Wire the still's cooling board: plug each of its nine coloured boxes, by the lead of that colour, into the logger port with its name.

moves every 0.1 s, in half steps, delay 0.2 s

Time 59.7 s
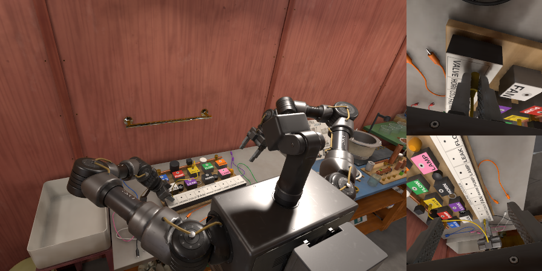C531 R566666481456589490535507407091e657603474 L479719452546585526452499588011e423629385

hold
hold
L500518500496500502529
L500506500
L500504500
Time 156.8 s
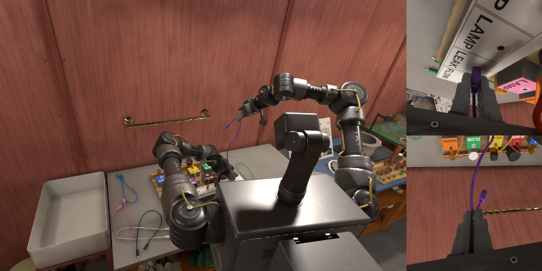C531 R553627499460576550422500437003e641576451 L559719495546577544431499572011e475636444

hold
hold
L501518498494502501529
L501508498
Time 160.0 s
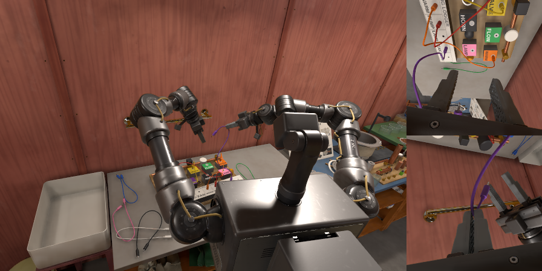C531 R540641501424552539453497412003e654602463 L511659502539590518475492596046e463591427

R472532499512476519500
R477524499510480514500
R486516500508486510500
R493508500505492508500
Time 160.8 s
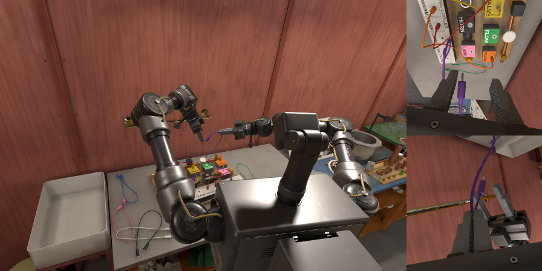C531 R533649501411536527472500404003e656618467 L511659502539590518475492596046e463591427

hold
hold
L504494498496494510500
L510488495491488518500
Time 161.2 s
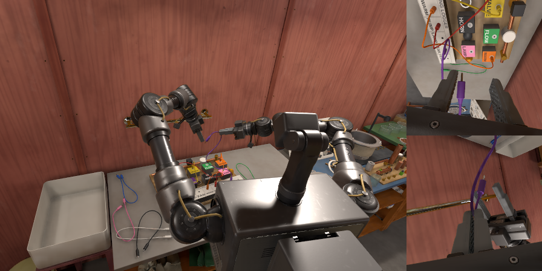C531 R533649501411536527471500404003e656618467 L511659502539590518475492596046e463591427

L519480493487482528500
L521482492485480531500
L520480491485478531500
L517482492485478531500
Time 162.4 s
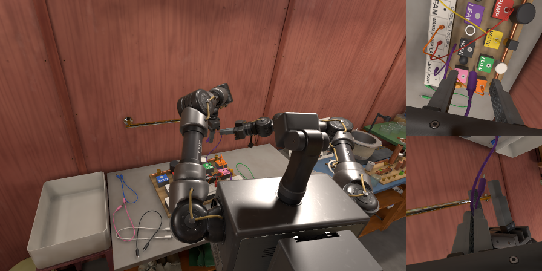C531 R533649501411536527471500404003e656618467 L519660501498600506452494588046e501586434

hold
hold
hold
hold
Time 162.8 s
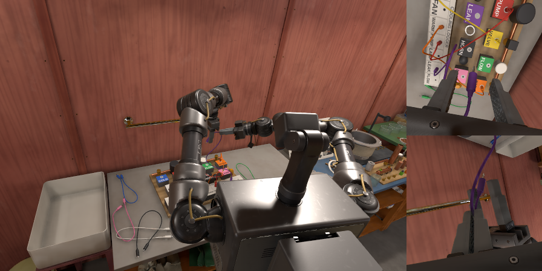C531 R534648501411536527471500404003e656618467 L519660501498600506452494588046e501586434

hold
L501500498500500500460
L501500498500500500460
L500500500500500500460
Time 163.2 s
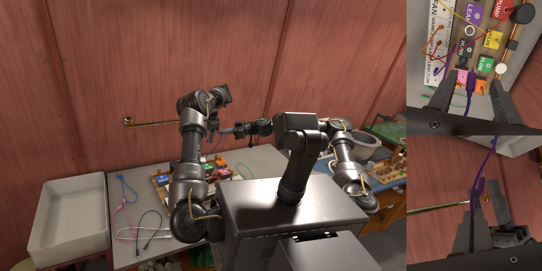C531 R533649501411536527471500404003e656618467 L519660501498600506452494588046e501586434

hold
L500500500500500500468
hold
hold
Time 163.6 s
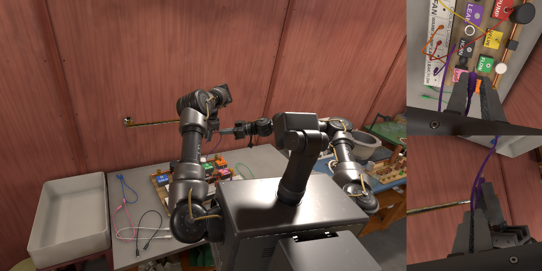C531 R533649501411536527471500404003e656618467 L519660501498600506452494588012e501586434

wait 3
R500500500500500500540
R500500500500500500540
R500500500500500500540
R500500500500500500540
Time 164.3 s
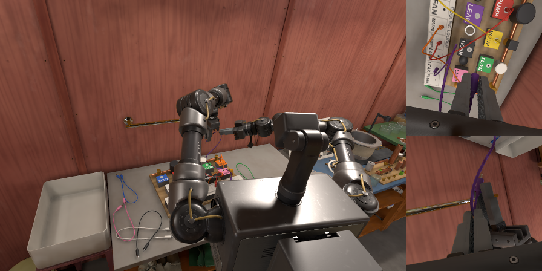C531 R533649501411536527471500404007e656618467 L519660501498600506452494588011e501586434

R500500500500500500540
R500500500500500500540
hold
hold
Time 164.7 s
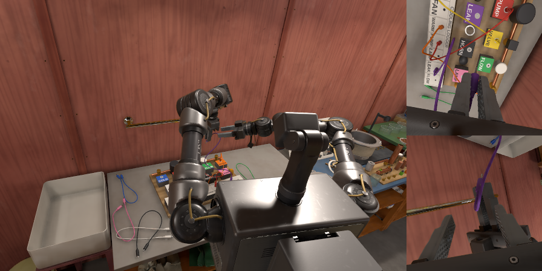C531 R533649501411536527471500404065e656618467 L519660501498600506452494588011e501586434

hold
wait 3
R505490496
R521466492
R544444487499500497500 L495502497501500498500
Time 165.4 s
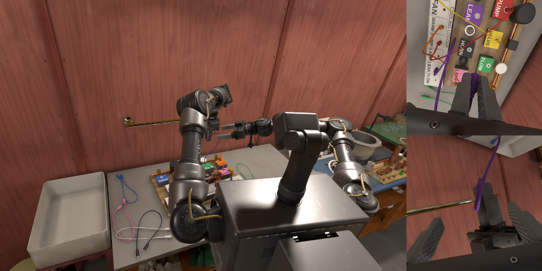C531 R533649501411536527471500404090e656618467 L519660501498600506452494588011e501586434

R570440483498500492500 L483514489505500489500
R589458478495498485500e566446459 L470528484509500478500
R600494480493498477500 L456538479513500468500
R603526482492500471500 L450540478513502464500
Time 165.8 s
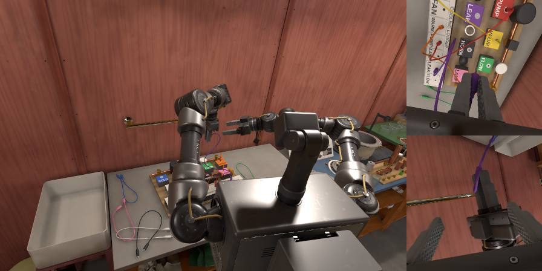C531 R541640500411538527471500404090e663613464 L518661501500600507452494588011e497586434

R608544486491500469500 L451540476513502464500
R614548484490500468500 L454540476515502465500
R617548484490500468500e551484461 L457542475515500465500
R615546483490498468500e546482461 L457552475515500465500
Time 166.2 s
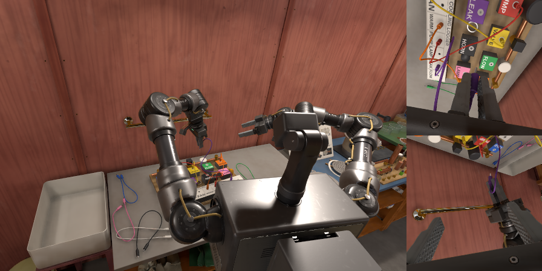C531 R561642496419553524472501404090e676607455 L509669496522596515452497588011e465592429

R614546484490498468500e541484462 L459570479512500470500e401578454
R611546485490500468500e536486466 L467590484509502478500e429578470
R611546485490500468500e532488468 L482602491504502486500e461574490
R607542487490500470500e527490472 L495606497e482570505
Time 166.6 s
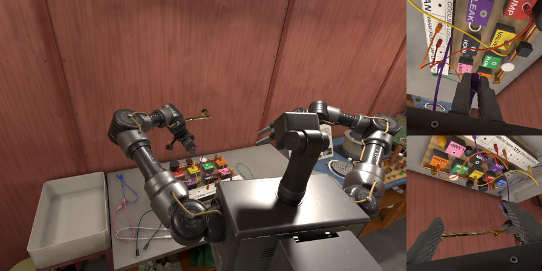C531 R583651493432570520472501404090e686604448 L501679492543587525452499588011e441606420

R590536488492498476500 L500608500501500498500e496566514
R565524491495500482500 L500600500e502558515
R534514495496500488500 L498584499
R513506499 L498560499
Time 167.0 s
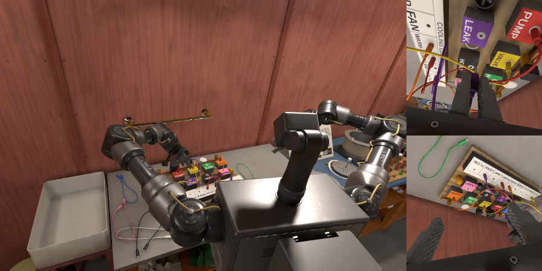C531 R603659490446582516472500404090e692602442 L499699491549583526453500588011e436620420

L498530499
hold
hold
hold
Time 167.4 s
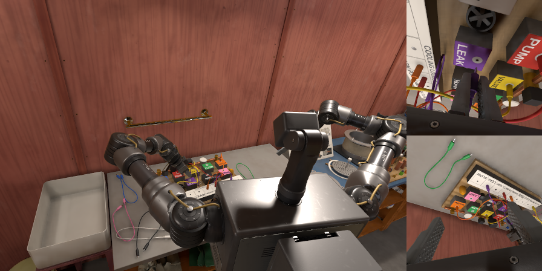C531 R607661490450585514472500404090e692602441 L498712491549583526452500588011e437627422

hold
L500502500
L502512501
L502520501
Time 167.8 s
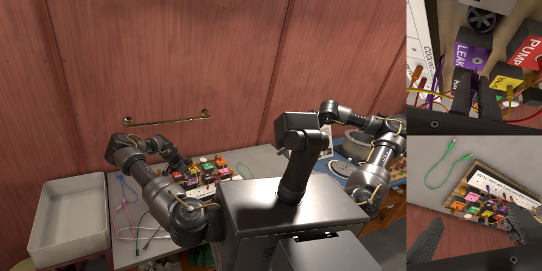C531 R608661490450586514472500404090e692602441 L498712491549583526452500588011e437627422

L502526501
L500526500
L500524500
L500524500
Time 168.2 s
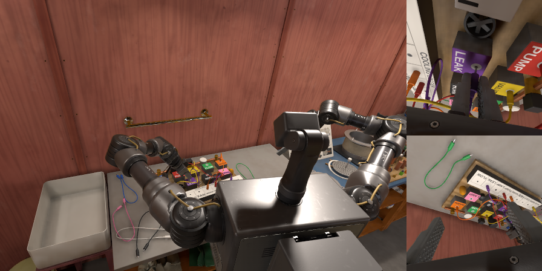C531 R608661490450586514472500404090e692602441 L499716491549583526453500588011e437629422

L500526500
L500526500
L500530500
L500534500
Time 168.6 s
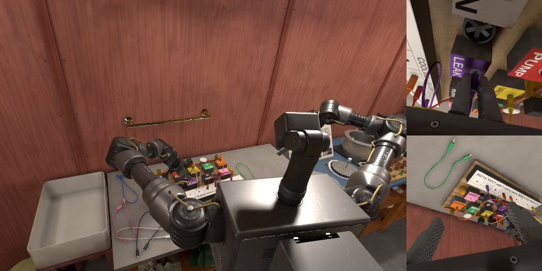C531 R608660489450585514472500404090e692602441 L498718491549583527452499588011e437632422

L500532500
L500532500
L500536500
L500538500
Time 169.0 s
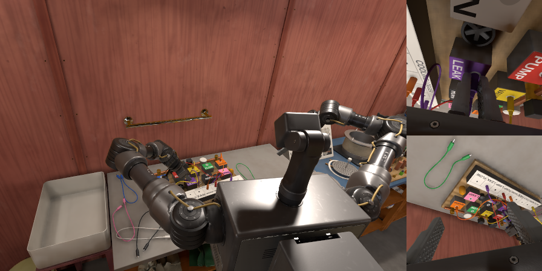C531 R608660489450585514472500404090e692602441 L498719491550582527452499588011e437633422

hold
hold
L500522500495500504529
L500510500
L500508500
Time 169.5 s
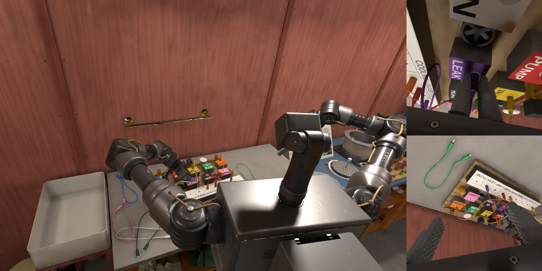C531 R608660489450585515472500404090e692602441 L498719491550582528453499588011e437633422

hold
hold
hold
hold
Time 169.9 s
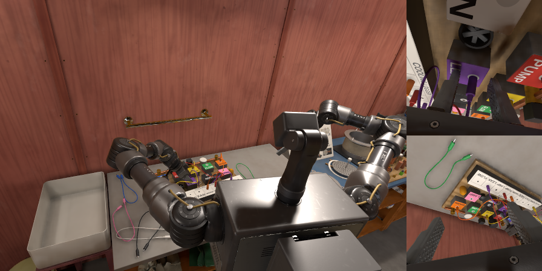C531 R608661490450586514472500404090e692602441 L498720491549583526453500588040e438633423

L500500500
hold
hold
hold
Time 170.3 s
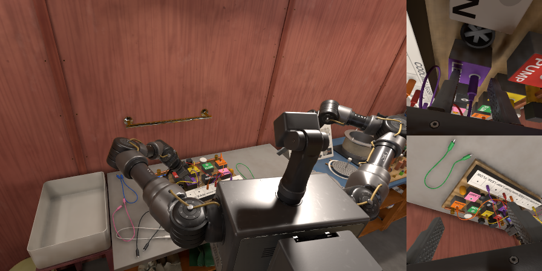C531 R608660490450586514472500404090e692602441 L499720491549583526453500588040e438633423

hold
R496504507500488496500 L489470495498500503500
R493508515501474491500 L479438489495500508500
R490512520501464487500 L472406487494500513500
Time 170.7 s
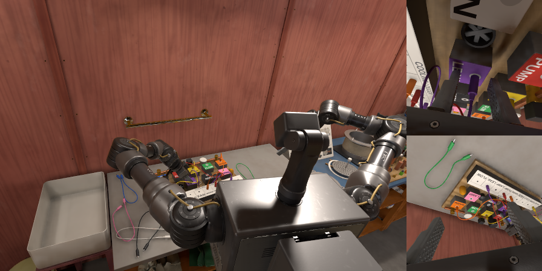C531 R608660490450586514472500404090e692602441 L499720491549583526453500588040e438633423

R492512521501462484500 L476398485492500516500e505412489
R491512522501462484500 L482390491492500516500e516406493
R491512525501460484500 L488390493489500517500e527408498
R491514525501460484500 L489388495489500517500e534410498
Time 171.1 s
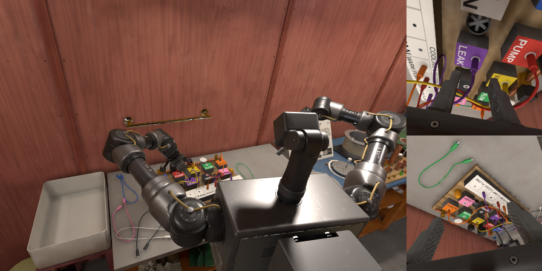C531 R606663494456590503496502400090e681597448 L494702488541588523452500588040e438616420

R493514526502460482500 L489388495489500517500
R491512525503460483500 L489390495491500518500
R491510525503460483500 L490394494491500518500
R493512526505460484500 L493410496490500515500
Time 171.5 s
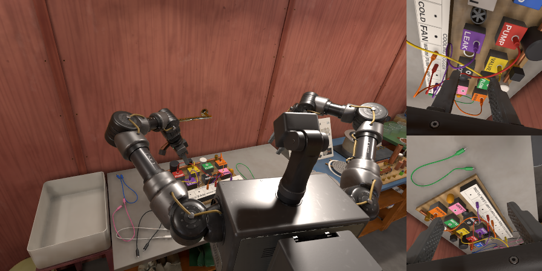C531 R605665498465593494520501402090e670594453 L492683487532593518452500588040e442603419

R495512527510460485500 L495434497494500510500
R494512529511460486500 L497464498496500507500
R491512530510460488500
R489512529509460486500 L498498499
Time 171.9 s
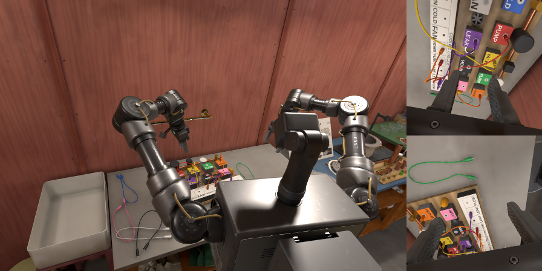C531 R603667503477597490546501411090e655590457 L490666486523597513452500588040e450591419

R489512529509460486500e433500512
R491512530511460486500e442508513
R492512531512460489500e452512512
R492510531514460490500e461510509
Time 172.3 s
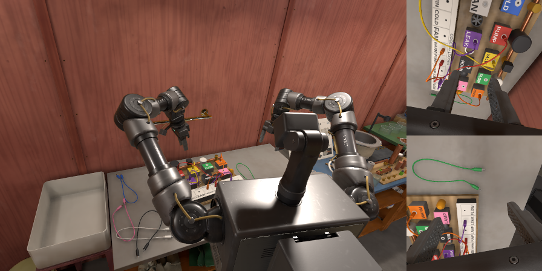C531 R601669509489599491568501427090e641589460 L490664486522597512452500588040e452589419

R491510532515460491500e470512507
R490510531516460493500e478508505
R490510531516462493500e484512507
R489510533516460493500e489514507
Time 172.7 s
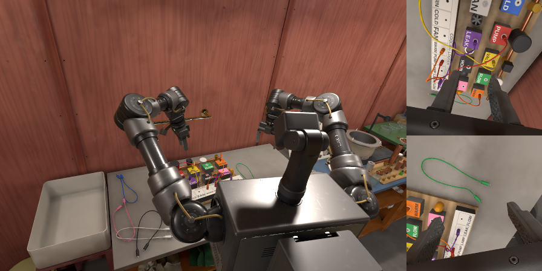C531 R599672516498600499587501451090e632591462 L490664486522597512452500588040e452589419

R489514533516460493500
R489522533515460495500e496520510
R490536531515462495500e503528514
R489568529514466497500e514554523
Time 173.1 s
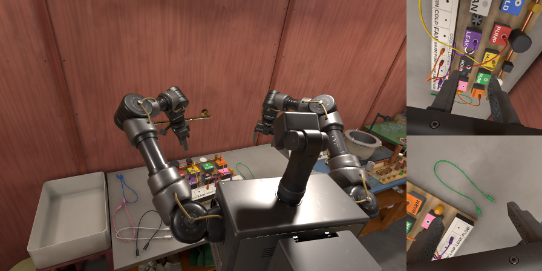C531 R597674521501600508596501473090e630593463 L490664486522597512452500588040e452589419

R491598525513470499500
R493620519510476499500
R493618515509482501500e515584526
R494600510507486500500
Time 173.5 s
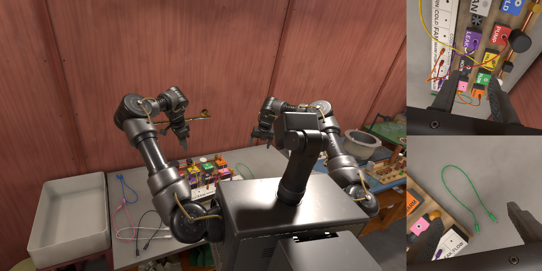C531 R595686527501599517600500496090e631602467 L490664486522597512452500588040e452589419

R497576508504490500500
R497542505
R500516500502498501500
R498500499
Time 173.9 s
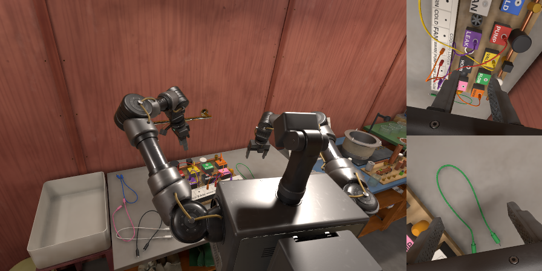C531 R594706529499598521600500507090e633616470 L490664486522597512452500588040e452589419

hold
hold
R499524513509502501460
R496552528518504502460
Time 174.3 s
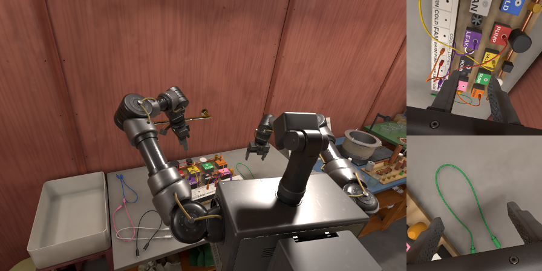C531 R594708529498598522600500508090e633618471 L490664486522597512452500588040e452589419

R497578538525506502460
R497586543527506503460e499578509
R497586531521504501460e498580506 Le498500499
R498582518513502501468
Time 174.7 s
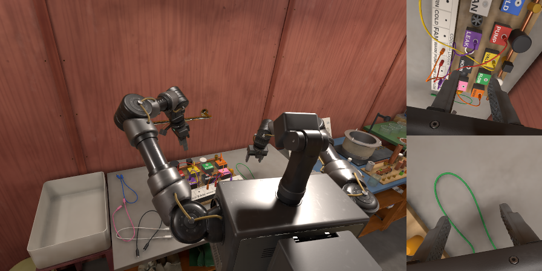C531 R594716534498595531600500506063e633624472 L490664486522597512452500588040e452589419

R498564506
R499546502
R500524500
hold
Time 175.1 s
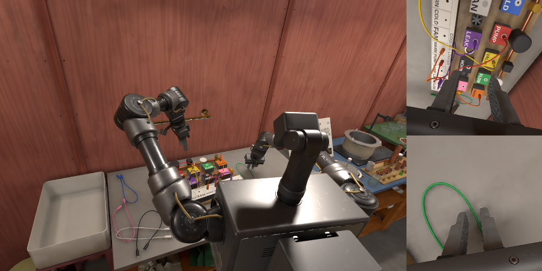C531 R593732538498592540600500504018e632638472 L490664486522597512452500588040e451589419

hold
hold
hold
R498500499500502500482
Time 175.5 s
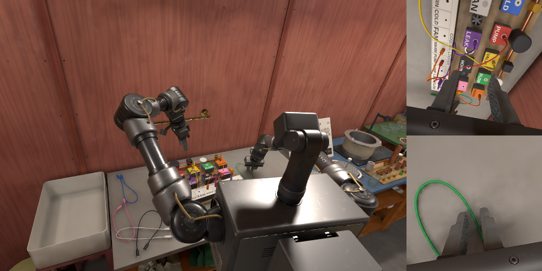C531 R593735538498591541600500504018e632640472 L490664486522597512452500588040e452589419

hold
R500500500500500500500
hold
hold
hold
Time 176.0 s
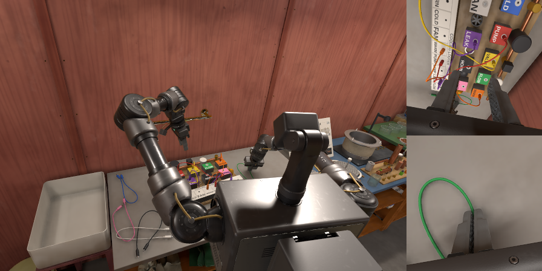C531 R593735538498591541600500503003e632640472 L490664486522597512452500588040e452589419

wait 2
R500482493497506501500 L493498481504496493540
R500464486493512500500 L485494460510492485540e430510446
R500448481490516501500 L476490440514488478540
R497446475490516501500 L473488431515486476540
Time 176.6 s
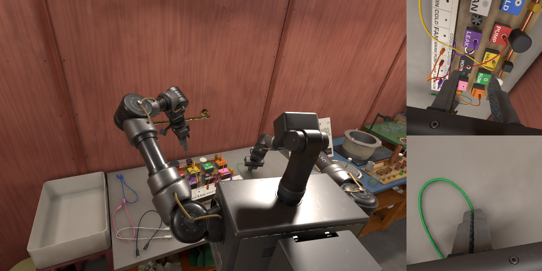C531 R593734538499592540600500503003e632639472 L490664486522597513452500588040e450589418

R500448474489518503500 L473488431515484476540
R501452472488520504500 L479488439514486478539
R502442471484526507500 L483490452512490481500
R500430462481530507500 L487494464509492486500
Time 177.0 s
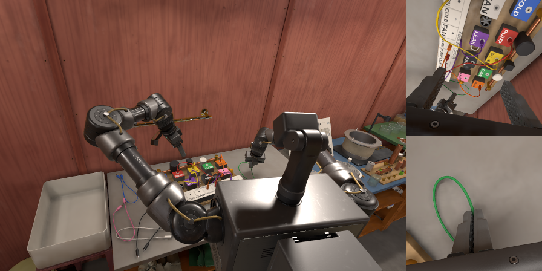C531 R593724534502594534600501492002e632633472 L485662473534591524444499583086e431595401

R499418457480534509500 L492496479
R499416452479534511500e511446493
R500418451478536512500e511438490
R500426451478536512500e513436487
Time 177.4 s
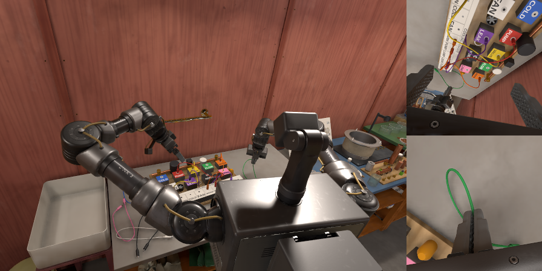C531 R593712527502597524596504473002e634625472 L482661466541585533439500579110e421601389

R497428448480536513500e516438486
R495430447480536513500e522440483
R494430449479536515500e523442482
R496432450479536515500e527444479
